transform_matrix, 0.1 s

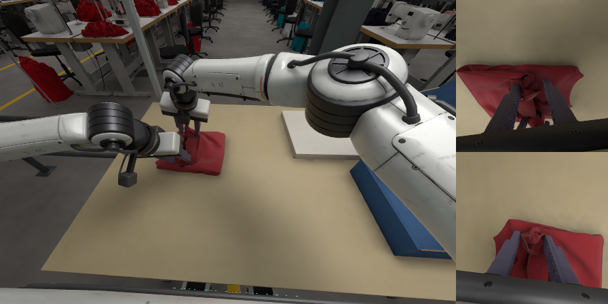R 583 166 870, 34 17 -92, -1 -98 -19, 44. L 466 175 857, 45 -13 -88, 1 99 -14, 44. Base. Head 3 49. Camera 148 4 1258, 66 3 -75, 5 -100 0
right matrix: 0.941 -0.007 0.339 0.583 -0.071 -0.982 0.175 0.166 0.332 -0.189 -0.924 0.870; gripper: 0.044
left matrix: -0.892 0.006 0.453 0.466 -0.058 0.990 -0.128 0.175 -0.449 -0.141 -0.882 0.857; gripper: 0.044
base: 0.000 0.000 0.000
head: 0.050 0.850

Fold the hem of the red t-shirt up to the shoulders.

right matrix: 0.938 -0.006 0.346 0.583 -0.083 -0.975 0.207 0.174 0.336 -0.223 -0.915 0.869
left matrix: -0.892 0.006 0.451 0.466 -0.043 0.994 -0.097 0.183 -0.449 -0.106 -0.887 0.857
head: 0.052 0.850
